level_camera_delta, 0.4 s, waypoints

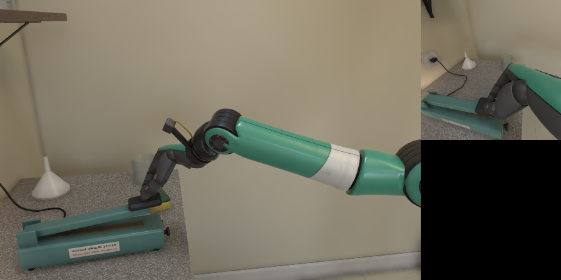R -151 385 717, -57 81 -14, -24 0 97, 0, tips 25 47 153, 24 70 154, 9 54 92. Camera 530, 0 34 94, 100 0 0

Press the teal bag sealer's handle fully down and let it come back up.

R478434495501500498501t498510497i502490497m500500494
